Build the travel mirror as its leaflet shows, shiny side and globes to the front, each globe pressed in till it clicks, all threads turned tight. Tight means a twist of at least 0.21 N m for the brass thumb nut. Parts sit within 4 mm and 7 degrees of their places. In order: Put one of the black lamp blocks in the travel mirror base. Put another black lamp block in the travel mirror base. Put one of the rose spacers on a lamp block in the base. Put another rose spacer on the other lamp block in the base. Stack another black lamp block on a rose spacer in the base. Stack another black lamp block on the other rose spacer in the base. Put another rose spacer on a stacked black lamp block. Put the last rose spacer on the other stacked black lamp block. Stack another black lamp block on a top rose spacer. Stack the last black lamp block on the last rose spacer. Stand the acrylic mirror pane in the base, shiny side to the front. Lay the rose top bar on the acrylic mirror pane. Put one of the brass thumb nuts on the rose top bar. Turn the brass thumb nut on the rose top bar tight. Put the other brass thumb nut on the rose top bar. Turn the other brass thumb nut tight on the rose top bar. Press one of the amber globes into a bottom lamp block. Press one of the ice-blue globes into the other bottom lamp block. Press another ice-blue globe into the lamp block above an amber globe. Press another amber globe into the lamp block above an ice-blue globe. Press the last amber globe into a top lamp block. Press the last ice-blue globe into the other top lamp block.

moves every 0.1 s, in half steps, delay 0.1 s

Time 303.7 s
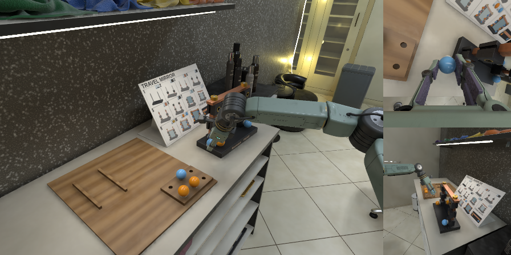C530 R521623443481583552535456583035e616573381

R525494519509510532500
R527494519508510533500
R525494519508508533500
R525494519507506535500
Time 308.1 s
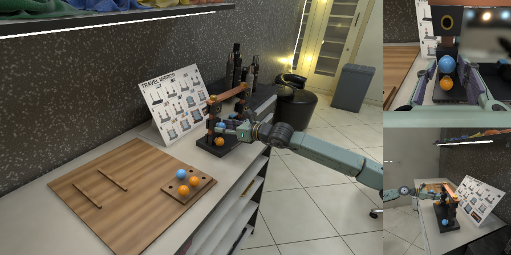C530 R533620465429525566568499573048e649617372

R528486451500500489500e537474478
R511488442500498478500e527452487
R489496448499496470500
R473500455499496465500
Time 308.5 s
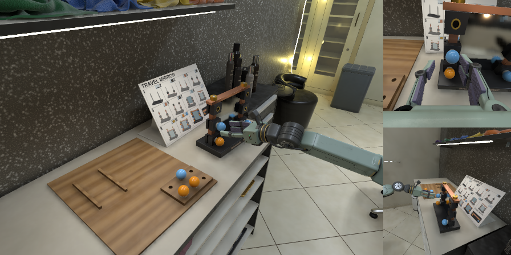C530 R538617454432533566567492573054e656612368

R466502456500494463500
R464502455500492463500
R467502459500490463500
R467502459499488465500
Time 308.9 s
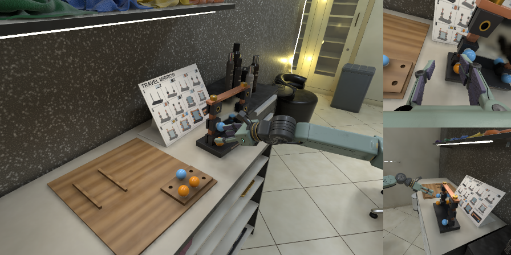C530 R531617444441550563559474576054e651596371

R467502459498488467500
R468502461498486467500
R470500462496484466500
R470500462496484466500
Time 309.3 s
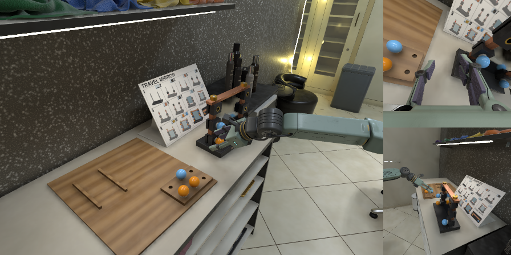C530 R524618436450565557543461582054e642582374

R470500462496482468500
R470502462495480470500e452476513
R472502463495480470500e452496517
R472502463494478472500e448494516
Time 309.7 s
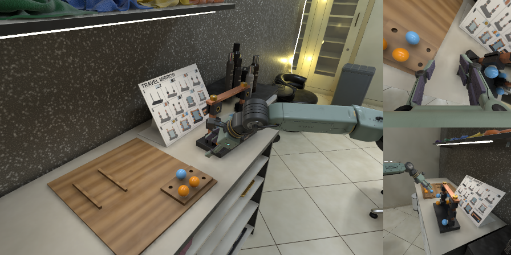C530 R517618427459578548521456588054e631573376

R472500463494478472500e448488511
R472498463496478472500e447498513
R474500463493476474500e448514518
R473502465493474475500
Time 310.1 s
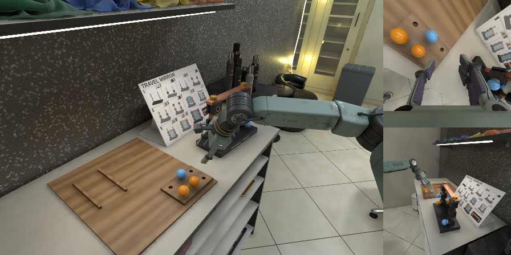C530 R511618419469587539496458591054e620572380

R473502465493474475500
R475500466493474475500
R474500468492474477500
R474500468492474477500
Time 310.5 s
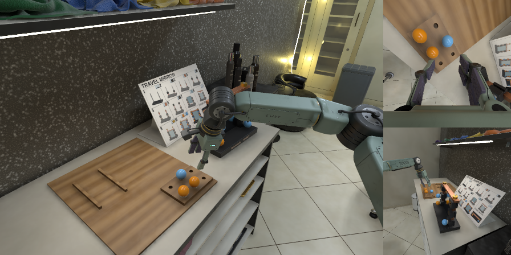C530 R505618411480594528470467589054e608572382

R475500466491472479500
R475500466491472479500
R476502469490472481500
R476500469489470480500
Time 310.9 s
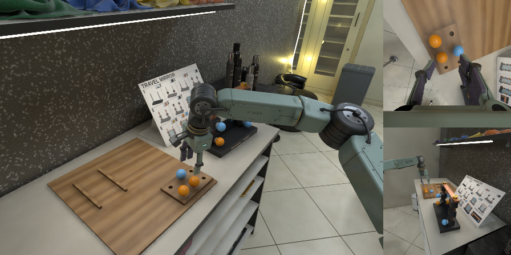C530 R500618404490598519448479583054e596571381

R476500469489470480500
R476504469490472483500
R479520472492474484500
R486534481493478486500
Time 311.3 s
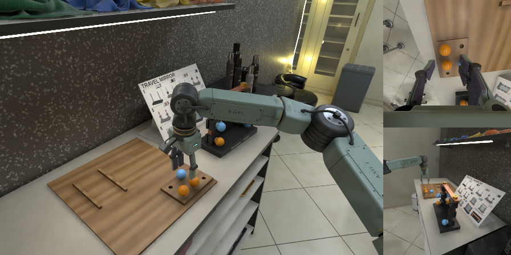C530 R495619397501600509429494570054e584571380

R491538490495486491500
R499534497
R500520500
hold
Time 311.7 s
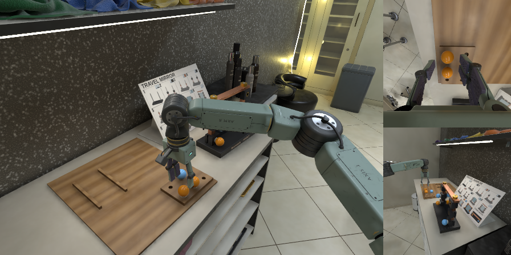C530 R493626395506600507423500564054e579575380

R500502500
hold
hold
hold
R501514503
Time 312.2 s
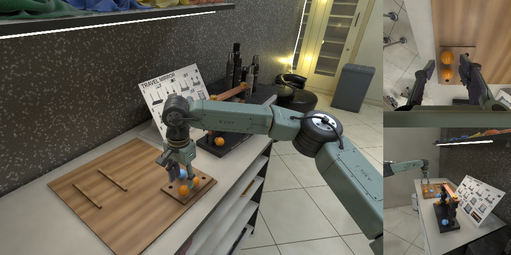C530 R493627395506600507423500564054e579576381

R503530503
R502542505
R502542505
R503536503
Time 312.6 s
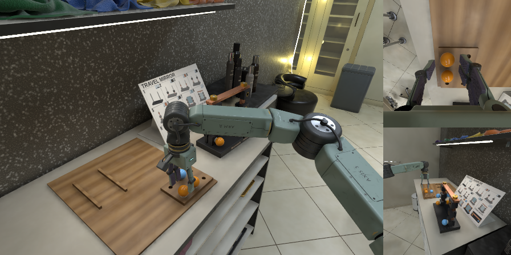C530 R494633396506600507423500564054e579578381

R504528502499498502471
R502518501
R500508500500500500500
hold
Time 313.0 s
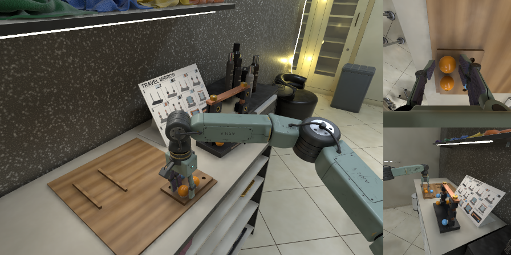C530 R494639397505600506422500563051e581581383

hold
hold
hold
hold
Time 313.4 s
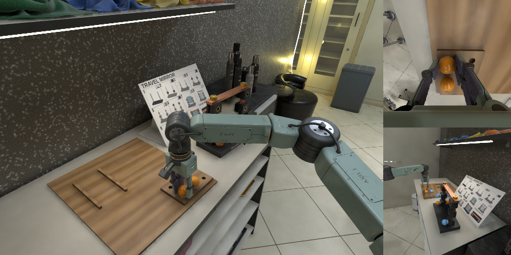C530 R494639396505600506423500563035e581581383

hold
R500478500
R501456503
R509438510496500505500
